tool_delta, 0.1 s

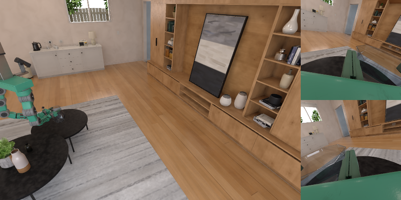R -1350 1405 2115, 44 -5 90, 90 0 -44, 0. L -1490 1403 2174, 37 -5 93, 93 0 -37, 0. Base. Camera 2021, 0 50 86, 100 0 0

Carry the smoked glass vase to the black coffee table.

R490486501504501500501 L489512503497501500501 B500500500
